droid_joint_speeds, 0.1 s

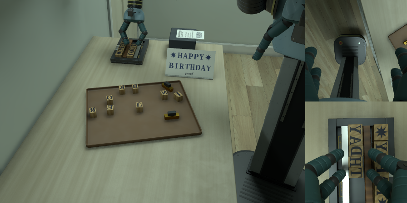R joints 51 131 -116 74 -10 60 151, 38 -684 56, 40 13 -91, 34 -94 1, 34, tips 19 -25 131, 19 25 131, -19 25 131, -19 -25 131. L joints 125 -1 -93 71 -56 98 -17, 404 -80 326, 0 0 -100, 0 -100 0, 112, tips 19 66 131, 19 -66 131, -19 -66 131, -19 66 131. Torso joints 647. Base. Camera 1010 -82 629, -70 -37 -61, -47 88 1

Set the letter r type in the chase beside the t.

[-0.23, 0.03, 0.35, 0.00, -0.15, 0.32, -0.19, 0.70, 0.000, 0.000, 0.000, 0.000, 0.000, 0.000, 0.000, 0.000, 0.000, 0.000, 0.000, 0.000, 0.00, -0.01, 0.00, -0.01, 0.00, 0.00, 0.00, 0.00, 0.000, 0.000, 0.000, 0.000, 0.000, 0.000, 0.000, 0.000, 0.000, 0.000, 0.000, 0.000, 0.000, 0.000, 0.000, 0.00]
